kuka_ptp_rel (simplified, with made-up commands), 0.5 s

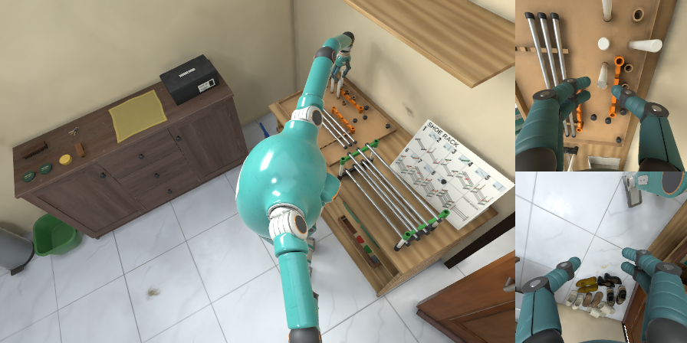R joints 51 86 -118 125 13 -34 26, 124 -393 636, -1 2 -100, 34 94 2, 59, tips 0 -39 145, 12 37 146, -12 37 146. L joints 50 105 -104 42 -25 70 -30, 152 817 891, -6 -4 -100, 77 63 -7, 30, tips 0 24 146, 12 -23 146, -12 -23 146. Torso joints 462. Base. Camera 151 -599 2115, -23 50 -84, 97 21 -14

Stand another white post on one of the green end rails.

R: GRIP(59.7)
L: PTP_REL {A1 -3.37, A2 -4.34, A3 -0.41, A4 -3.54, A5 3.80, A6 -0.84, A7 -1.40}
L: GRIP(20.5)
L: SET_thumb({thumb_x 0.0, thumb_y -4.8, thumb_z -0.9})
L: SET_index({index_x 0.0, index_y 3.6, index_z 0.1})
L: SET_middle({middle_x 0.0, middle_y 4.0, middle_z 0.1})
